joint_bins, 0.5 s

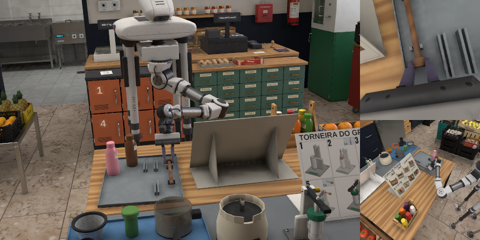R joints -54 68 88 122 133 86 -55, 756 -70 25, 50 -7 -86, -13 -99 0, 24. Torso joints 600. Base. Camera 2371 -331 776, -93 18 -33, 21 98 -4

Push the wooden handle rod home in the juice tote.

132 137 113 131 114 138 127 0 128 128 128 128
